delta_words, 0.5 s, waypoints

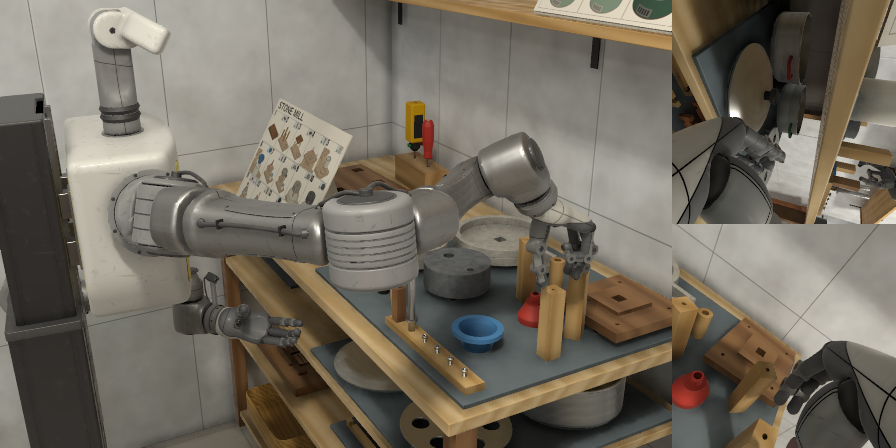R 336 555 1139, 0 100 0, 91 0 41, 45, tips 14 20 134, 25 81 135, 7 82 135, -11 44 72. L -158 771 1413, 46 -50 -74, -83 -53 -17, 104, tips 9 10 133, 25 -112 135, 6 -113 135, -11 -113 131. Base. Camera 1520, -1 37 93, 100 3 0

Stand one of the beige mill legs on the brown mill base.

R left 2 down 42 away 1 tipaway 0 close 12t501506500i500493500m500493500r500500499 L right 1 down 1 near 1t500500500i500500500m500500500
